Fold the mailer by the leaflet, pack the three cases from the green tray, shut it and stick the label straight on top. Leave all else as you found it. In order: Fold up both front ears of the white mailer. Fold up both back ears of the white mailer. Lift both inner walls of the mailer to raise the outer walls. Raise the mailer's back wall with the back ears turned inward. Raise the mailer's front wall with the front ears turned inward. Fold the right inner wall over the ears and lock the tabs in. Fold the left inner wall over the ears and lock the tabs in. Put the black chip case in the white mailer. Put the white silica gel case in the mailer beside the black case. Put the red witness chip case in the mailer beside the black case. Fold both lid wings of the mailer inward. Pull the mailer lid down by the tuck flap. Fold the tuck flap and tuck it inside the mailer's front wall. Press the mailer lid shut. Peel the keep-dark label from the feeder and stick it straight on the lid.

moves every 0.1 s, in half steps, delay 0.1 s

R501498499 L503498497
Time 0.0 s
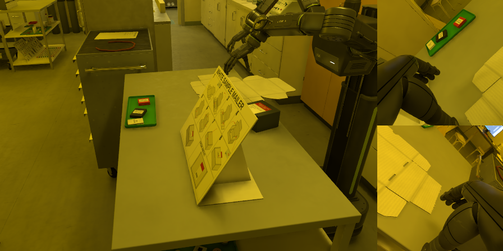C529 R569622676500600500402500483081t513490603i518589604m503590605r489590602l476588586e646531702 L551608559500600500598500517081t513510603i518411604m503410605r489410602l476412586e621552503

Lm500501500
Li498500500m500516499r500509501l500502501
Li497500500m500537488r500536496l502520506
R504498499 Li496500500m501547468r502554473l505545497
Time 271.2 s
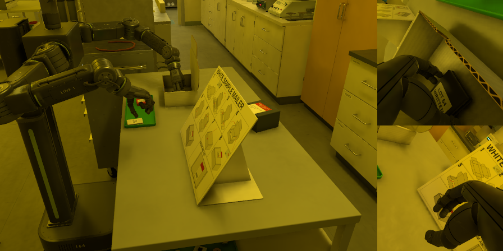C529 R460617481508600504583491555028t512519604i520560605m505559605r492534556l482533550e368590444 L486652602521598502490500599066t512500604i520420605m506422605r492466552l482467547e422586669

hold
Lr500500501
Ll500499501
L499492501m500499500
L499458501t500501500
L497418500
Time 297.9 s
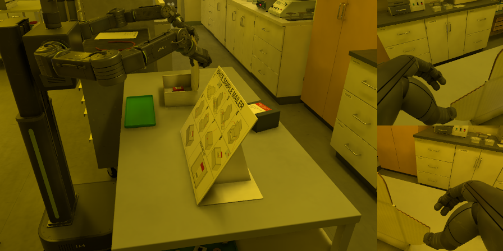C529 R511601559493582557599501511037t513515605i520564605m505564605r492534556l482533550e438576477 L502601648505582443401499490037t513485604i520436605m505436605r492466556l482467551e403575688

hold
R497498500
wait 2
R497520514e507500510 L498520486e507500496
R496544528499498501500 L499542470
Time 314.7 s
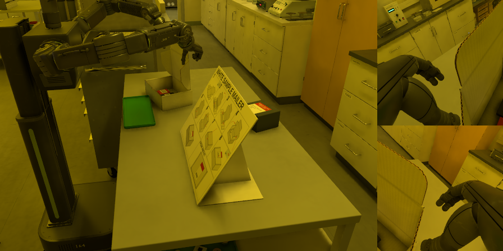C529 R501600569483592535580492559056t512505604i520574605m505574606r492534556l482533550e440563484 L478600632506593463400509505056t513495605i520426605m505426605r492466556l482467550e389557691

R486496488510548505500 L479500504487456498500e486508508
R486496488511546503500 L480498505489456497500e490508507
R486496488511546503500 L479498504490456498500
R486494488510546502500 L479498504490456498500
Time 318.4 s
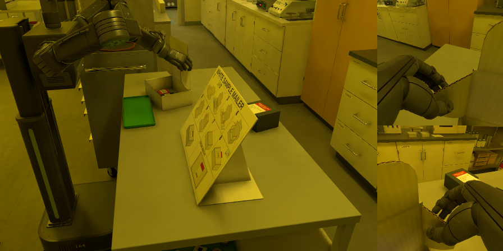C529 R496608573532580550586498449017t513525605i520555605m505554605r492534556l482533550e440550494 L468611631553580473451503413013t513474605i520448606m505448606r492466556l482467550e399552683

Rt500505500i500495500m500495500 Lt500495500i500507500m500506500
Rt500505500i500495500m500495500 Lt500495500i500507500m500506500
Rt500505500i500495500m500495500 Lt499495499i500505499m500506499
Rt500505500i500495500m500495500 Lt499495500m500504499
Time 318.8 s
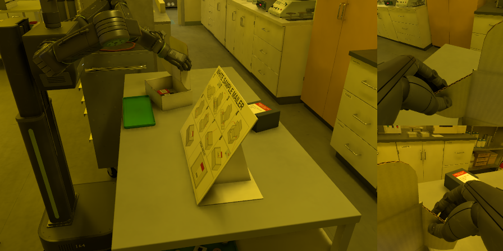C529 R497608573532580550586498449007t513530605i520549605m505548605r492534556l482533550e440550494 L469611631553580473451503413002t513469605i520455606m505454606r492466556l482467550e399552683

Rt500505500i500495500m500495500 Lt500495499i499504499m500502499
Rt500502499i499498499m500499499 Lt501491496i498505498m500503497r500500498l500500499
Rt500506497i499497498m500498498r500500499l500500499 Lt502487494i498508497m499506496l500500498
Rt501511496i498496498m499496497r500500497l501500498 Lr500500497l501500498
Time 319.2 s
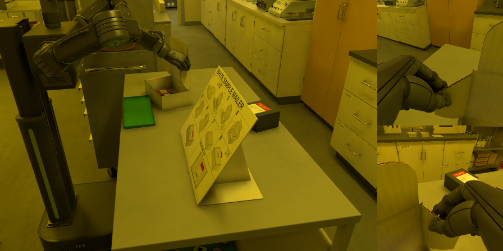C529 R496608573532580550586498449000t513532605i521546606m505545606r492534556l482533550e440550494 L468611631553580473451503413000t513468605i520456606m505455606r492466555l482467550e399552683

Rt501513495i498495498m499495497 Ll501500498
Rt501512496l501501498 Lm500505498r500500498l501499498
Rt501511496i499494498r500500498l501500498 Lr500500498
Rr500500498
Rr500500498l500500498 Lr500500498l500500498
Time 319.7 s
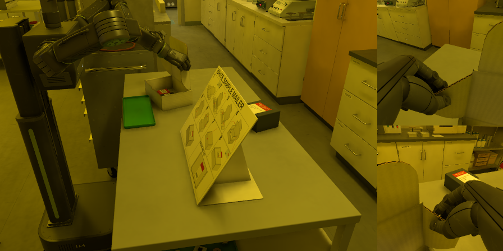C529 R496608573532580550586498449000t513534604i520546605m505545605r492534552l483533547e440550494 L468611631553580473451503413000t513468604i521457606m505456605r492466551l483466546e399552683

hold
Rr500500498l500500498
R500498497500506500500 L513498502500504500500r500499498l500500498
R506498495500514500500 L534498504500512500500
R509498495500520500500r500501498l500501499 L552498509500518500500
R511498495499522499500 L561498509500522500500
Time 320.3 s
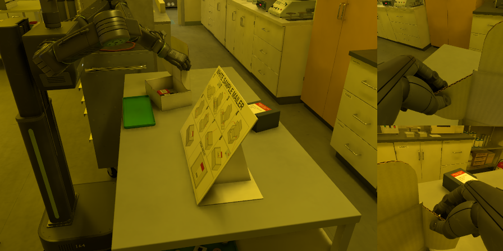C529 R497608572533580549584498446000t513534604i520546605m505545605r492534549l482533545e440550495 L471611631552581472449503414000t513467604i521457606m505456605r492466549l482466543e399552683

R511498495499522499500 L563498509500524500500t502488496r500499499l500499500e505522506
R511500495501522499500 L565498508499524499500e507526507
R511500495501524499500 L563498509500524497500
R513500493500524500500 L563498509500524497500
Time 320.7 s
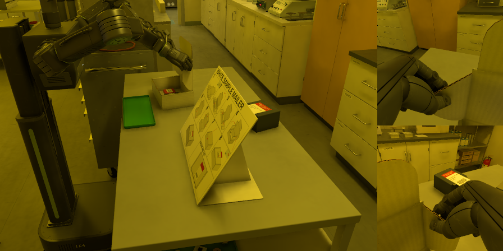C529 R500608571540580544576498436000t513534604i520546606m505545604r492534548l482534544e442550499 L482611633547581465438503422000t513468604i521457606m505456605r492465548l482466543e400556685

R509498495500520500500 L548498504499508499500
R504498496500514500500 L523498495499486499500
R499500499500510500500 L502498490499466499500
Re501494516 L491500484499458499500e539486463
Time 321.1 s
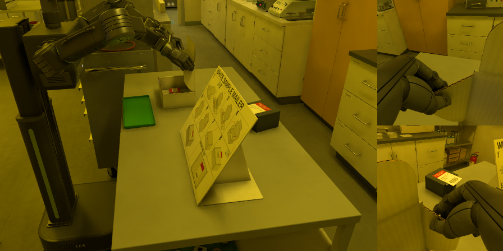C529 R502608570545580539568498427000t513534604i520546605m505545604r492534548l482534544e443550503 L491611634545580462433502426000t513468604i521457606m505456605r492465548l482465543e402558684

R496500501500506500500 L486500480499456499500e542478452
R496498504500508500500e498484527 L482500473500456500500e544472445
R494498508500510500500e498482532 L483500464500464500500e544478442
R494498511500508500500e496482534 L486500456500474500500e540478443
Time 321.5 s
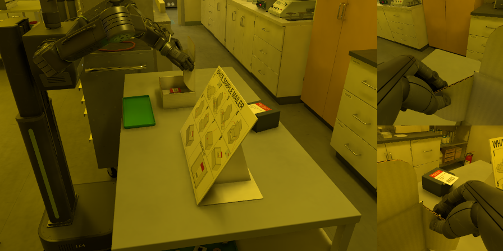C529 R502608570547580537565498424000t513534604i520546605m505545604r492534548l482534544e443549505 L490611631554580474454502411000t513467604i521457606m505456605r492465548l482465543e409554677

R494500517500506500500e498484532 L493500452500484500500i497509497r499499499e536474442
R495500518501504499500t500510496i498492497m500496499r499501499l500501499e498486532 L499500452e530468439
R495500515e498490527 L503500459m500502499e521472450
Rt498509496m500497499 L501500475500500500500
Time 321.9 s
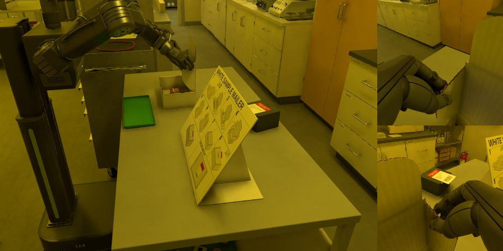C529 R501608572549580535561498421000t514535604i520549606m505544604r492535548l482534544e442545511 L488611624557580481466502406000t516468604i522453607m505459604r491464547l482465543e415550667

Lt496488495i496513495m500499500
R498500507
Rt496508497r500501500 Lt494489496
hold
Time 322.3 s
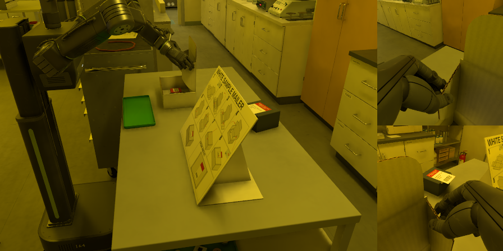C529 R501608573549580534560498420000t515535604i520551607m505545605r491535547l482535543e442544512 L489611622557580482467502406000t517467604i520450607m505457604r491464547l482465543e416547663

R489502505501496504500 L492504491497504503500
R474506505503496509500 L479512489496504507500
R462512503504492510500 L468518489494508508500
R455518502507488507500t495508497 L462526489493510507500t495490497m500502500
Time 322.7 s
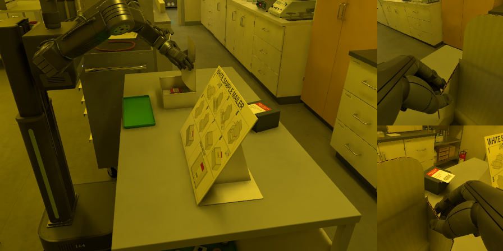C529 R500608573548581535560499420001t514535604i520551607m505545605r491536547l482535543e441544512 L487611622556581481467501406001t516467604i520450607m505456605r491464547l482465543e415547664

R453524500508482503500 L462532492490512507500
R453530497511480500500e497508462 L461538493487512507500
R456534497514478500500 L463542496486512508500
R456538497514478500500 L466544499484510507500t496488495m501500500
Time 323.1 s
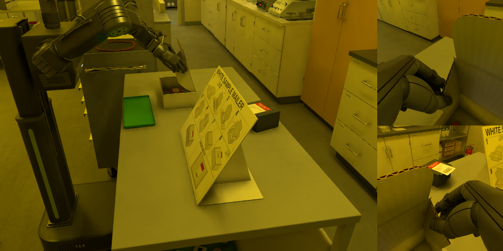C529 R492611571544580542566503425003t513534604i520552607m505546606r491536547l482535543e441545506 L481615621552581475463495407003t514468605i520449608m505457605r491464547l482465543e413549668

R462540497514480500500e506538451 L470544501484508507500e489522527
R463540496513484499500e510554449 L472544505486508505500e489522527
R472532496510488499500e511554459 L477534502489506505500
R483520500507492499500t501511496
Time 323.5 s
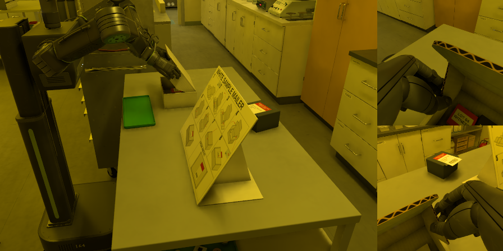C529 R485617570540575552573508432005t510532605i520552607m505547606r491536547l482535543e441550498 L475622621549580466459486410004t513469605i520449607m506456606r491464547l482465543e411553673

L493508498
hold
L496502498
Rm500496498
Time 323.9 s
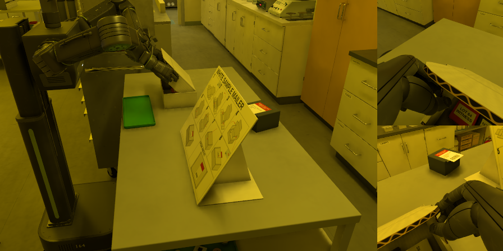C529 R483620570540573555575509434006t511530605i520552607m505546606r491536547l482535543e442554495 L474625621548580464459484410004t513470605i520450607m506455606r491464547l482465543e411554675

Rt500506498i499494498m500498499
Rt500499500i500501500m500501500
hold
Rt500498500i500502500m500502500 Lt499487496i497516495m499502499
Rt500498500i500502500m500503500
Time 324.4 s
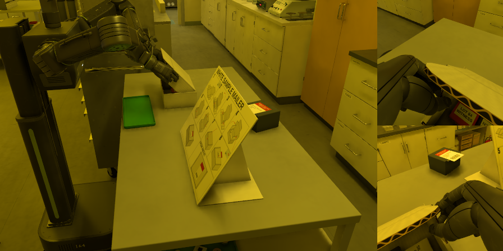C529 R483620570539573555575509434008t511529605i520553607m505547606r491536547l482535543e442554494 L474625621548580463459484410004t513470605i520450607m506455606r491464547l482465543e411554675

Rt500497500i500503500m500504500
Rt500492500i499506499m500509500r500499503l500498502
Rt501488500i499511498m500513500l500498504
Rt501485500i499515497m500516500r500497504l500499503
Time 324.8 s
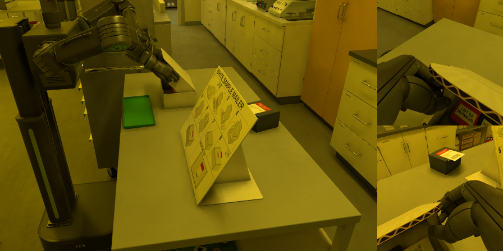C529 R483620570539574556575510435017t511526605i520558607m505552606r491536548l482534543e442554494 L474625622548580463459483410004t513470605i521451607m505456606r491464547l482465543e410554675

Ri500513497r500499505l501500502
Rt501494499l501500501 Lt501486495i497514495
Ri501499501l500500501
Ri501495502r500500502l500500501
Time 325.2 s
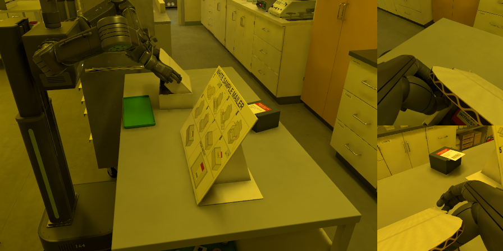C529 R483620570538574556575510435046t512512605i519573603m505567606r491534553l482533547e442554494 L474625621547580463459483411002t512469605i521453607m505456606r491464547l482465543e410554675

Rt500499500l500500501
Rt500499500l500500501
Rl500500501
Rl500500501 L499502499500502500500
